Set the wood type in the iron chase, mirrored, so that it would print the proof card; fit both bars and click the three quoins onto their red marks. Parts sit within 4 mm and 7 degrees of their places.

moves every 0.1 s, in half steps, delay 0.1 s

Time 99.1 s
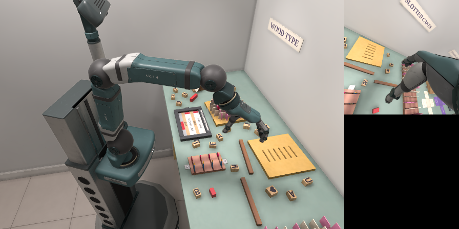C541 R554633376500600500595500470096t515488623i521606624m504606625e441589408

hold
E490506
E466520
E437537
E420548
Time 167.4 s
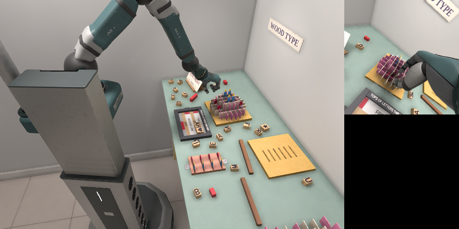C541 R544664482502599514598496519010t516529623i516564624m506544573e475537451

R548500603510498501500
R544506604510496501500
R540512606510496501500
R534518607510498501500
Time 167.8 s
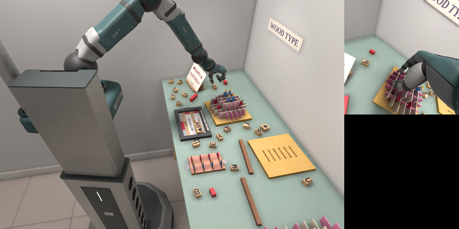C541 R555664507499598521598496521017t515524624i516569625m506544574e478545459

R530528607510498501500
R525540602510498501500
R520556594508498501500
R515572581508498501500
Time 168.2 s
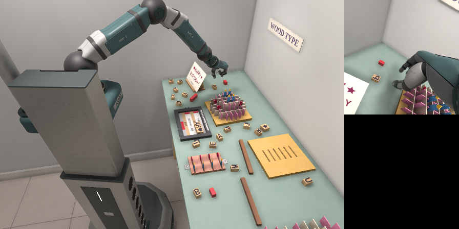C541 R562670530497596528597496523018t515524624i515569625m506544574e481559469

R511586559
R506580538504500500500
R502560518
R500536504502500498500
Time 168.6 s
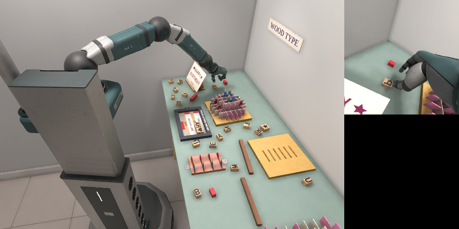C541 R564687541496595531597497523018t515524624i515569625m506544574e484580476

hold
R500504498
hold
hold
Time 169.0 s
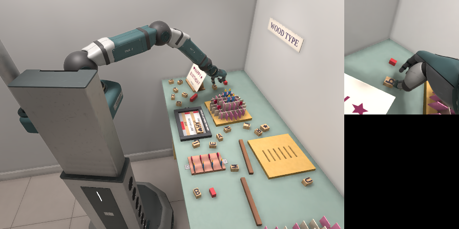C541 R564690541497595531597496524018t515524624i515569625m506544574e484584477

R500500500
hold
R494504505500498500500
R489508511
R485518514498496500500
R485524514
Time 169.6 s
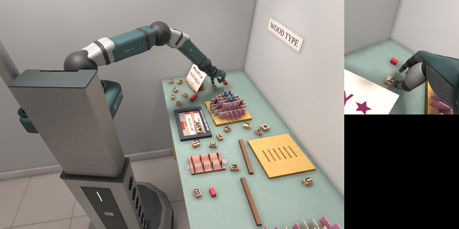C541 R563691542496595531597496524018t515524624i515569625m506544574e484585477

R491528509500498500500
R494530505t500505500i499497500
R498524502
R500514500i500496500
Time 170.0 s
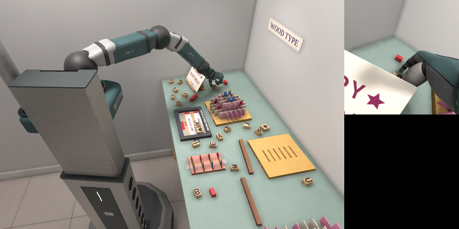C541 R560696544496595530596496526017t515525624i515569625m506544574e483590479

R500506500t500499500i500499500
R500502500t501504499i501495499m500500499
Rt500501500i500498500m500500501
Rt501505499i501495499m500500499
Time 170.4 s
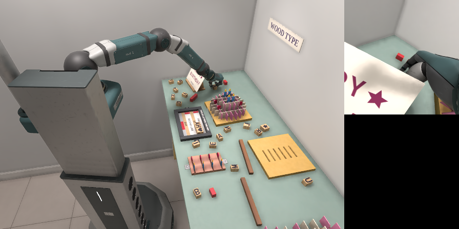C541 R560699544496595530596496526010t515529624i516565625m506543574e483592479

Rt501511497i502490497m500500497
Rt501516495i502485495
R502500498m500500497
R507500491500502500500i502485496m500500497
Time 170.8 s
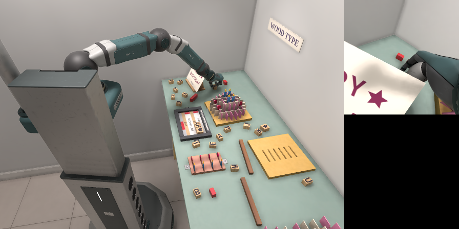C541 R560699544496595530596496526007t515532623i516563624m506543571e483592479

R512500483500504500500m500500497
R521498474500506500500t502515496i502485495m500500497
R529498467500506500500t502514496i502486495m500500497
R529500467500506500500t501512497i501488496m500500497
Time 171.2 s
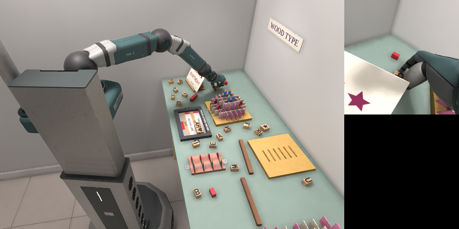C541 R563699541496595531597496524007t515531623i516562625m506544568e484592477

R523502471500506500500t501510497i501491497m500500497
R514502482t501508498i501493498
R505504493t501507498i501494498m500501498
R500502498494494499500i501494498
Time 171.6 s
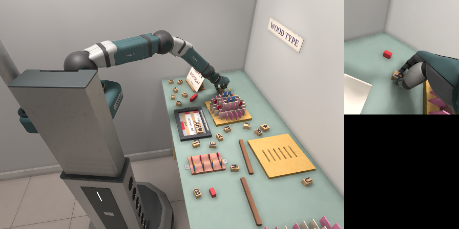C541 R568699535498595531598496520007t516531624i516562625m506544564e486593474

R500502500488488497500m500501499
R500502504483480496500t500509498i501491498
R499502506479474492500t501513496i502487496
R499500506477470490500t501514495i502486495
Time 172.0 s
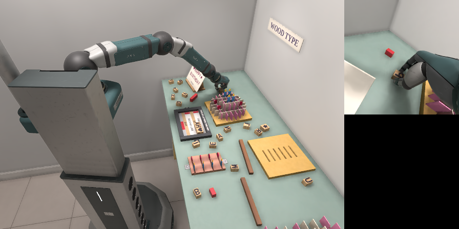C541 R568699535497598521595496531008t516531624i516563625m506545563e486594474

R498500504477468490500t501514496i502486496
R498500504479468488500t501512497i502488497
R498500504481470488500
R496502504481470488500t500510498i501489497
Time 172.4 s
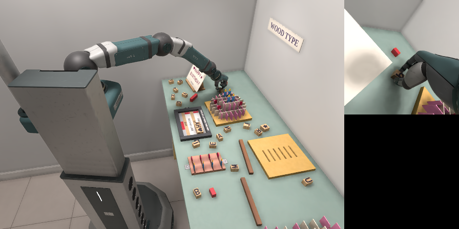C541 R568699536502600505585495553007t516532624i516563625m506545563e485595475

R496502502480468486500t500507498i500492497
R496502502482468484500t500505499i500494498
R496500502482470484500t500503499i500496499m500500501
R496500502484470482500t500502499i500497499m500500502
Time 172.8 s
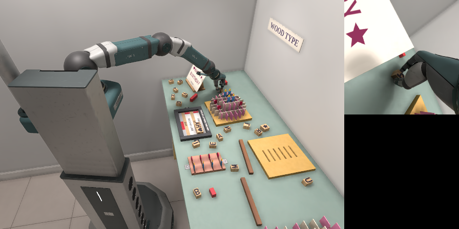C541 R568699536514599492570496571008t515531624i515563625m506545563e485596476

R494502503484470480500i500498500m500499504
R494502503486472479500t500502500m500499504
R494502503486472479500t500505499i501495499
R496502500485472477500t500506499i501493498m500501500
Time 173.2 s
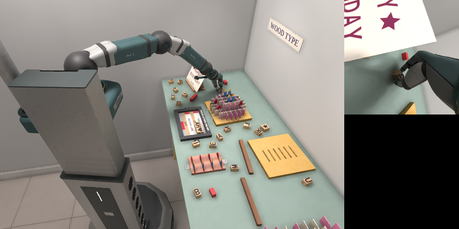C541 R567699536530594486552496585009t515530624i515564625m506544567e484594477

R496502500487474475500t500505499i501494498m500501499
R496502500489478477500t500504499i500496499
R496504500492484483500t500503500i500497500m500500501
R498502500497490490500m500499502
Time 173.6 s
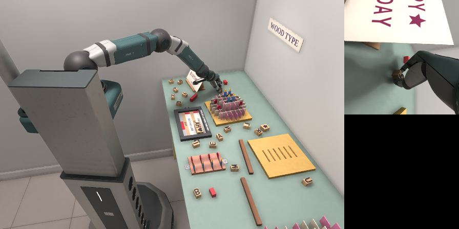C541 R567700536547587485537497593008t515531624i515563625m506545566e483592478

Rt500502499i500497499
R500500500500500500500t501502499m500500502
R500500500500500500500i500498499m500500502
Rt500501500i500499500
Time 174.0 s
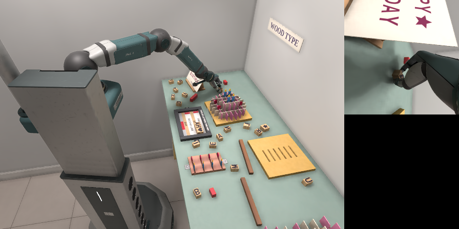C541 R567700536551584485533497594009t515530624i515563625m507544568e483592479

Ri500499500m500500499
Rt500499500i500501500
Rt500497500i500503500
Rt500496500i500503500
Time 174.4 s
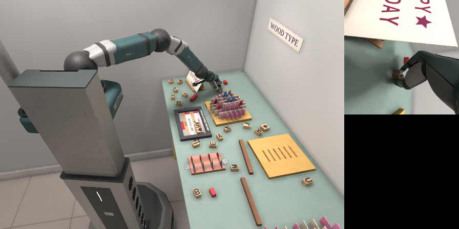C541 R567700536552584485533497594010t515530624i515564625m507544568e483592479

Ri500503500m500500501
Rm500500502
Rm500500505
R500498498
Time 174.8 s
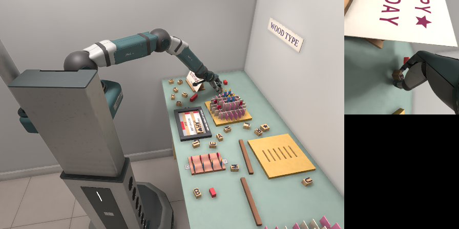C541 R567700536551584485533497594015t515526624i515568625m507544569e483592479

R505488491500502500500m500500503
R512474485m500500502
R516456478500504500500
R518438478500504500500
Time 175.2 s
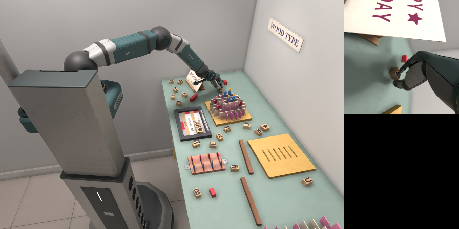C541 R569696534551584484534497594015t515526624i515568625m507543573e484590478

R512410485500504500500
R503386494t500494500i500506500
R498374496t500493500
R496372496i500505500
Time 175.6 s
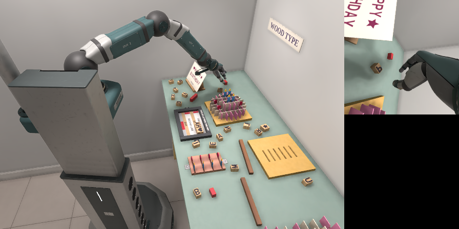C541 R570676531551584484536496593020t515523624i515571625m507543574e483574475

R495372494500502502500
R493372493
R487374489502504502500
R476382483504506504500
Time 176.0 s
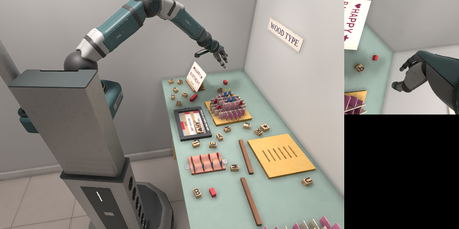C541 R569648530551585484537496593025t515519624i515574625m507543574e477553471

R450418463511512507500
R421454442517518510500
R406482430521522512500
R399494425524526515500
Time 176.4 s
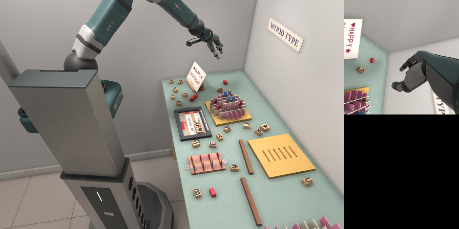C541 R556633521545589488546489588025t515519624i515575625m507543574e466535463

R397500425528530517500
R399502425532534519500
R410502431536538520500
R423500442539540522500
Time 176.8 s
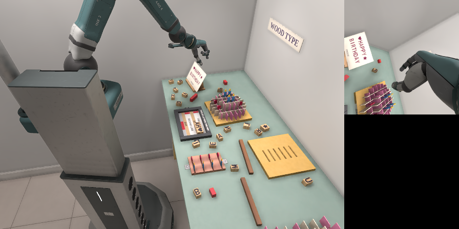C541 R534633506532595499566478571025t515519624i515575625m507543574e454522454

R445502458541540524500
R469502473541540524500
R495504492543540521500
R519502508543538521500
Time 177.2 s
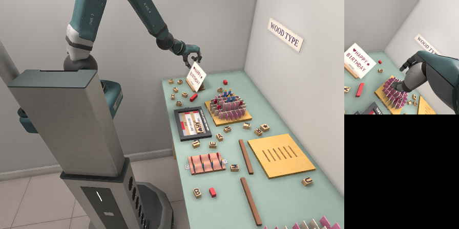C541 R523632499520596522587473540025t515519624i515575625m507543574e448517448

R547504527543536521500
R569504545543536521500
R589504557540534520500
R600506563538530518500
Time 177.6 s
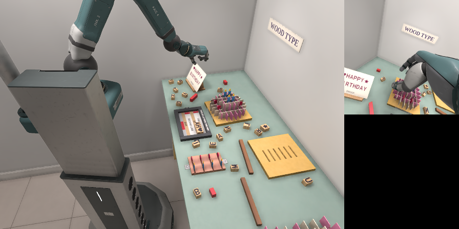C541 R533633508514588546598480508025t515519624i515575625m507543574e454521452

R600524565532524515500
R593546560527520511500
R578574550521516508500
R561598540517512506500
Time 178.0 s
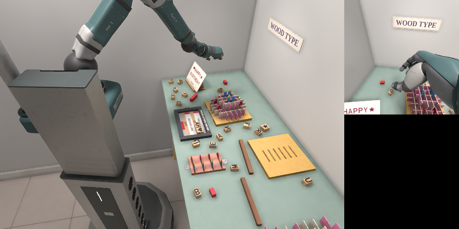C541 R552638520514578561599491489025t515519624i515575625m507543574e467534460

R543614527511508505500
R532622519506506501500
R521626510504504500500
R515626506504502500500
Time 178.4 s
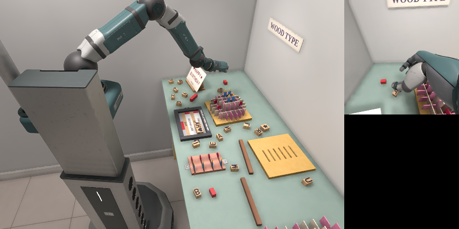C541 R562664528515573567598497482025t515519624i515575625m507543574e480555468

R508614503
R504600500
R502570498
R500544498
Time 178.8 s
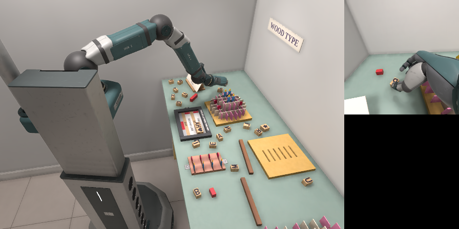C541 R564686529515572568598497481025t515519624i515575625m507543574e486576471

R500520498
hold
hold
hold
R505502508
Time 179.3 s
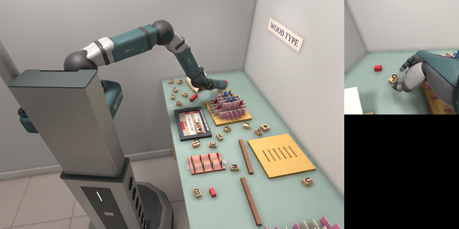C541 R564690529515572568598497481025t515519624i515575625m507543574e487582472

R510506515
R515514523
R517520526500498500500
R512526521
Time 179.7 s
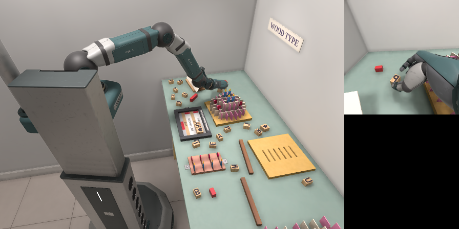C541 R566692532515572568598497482025t515519624i515575625m507543574e487585472

R507530509t500505500i500495500
R502526500i500495499
R500516498i500496500
Rt501506499i501494499
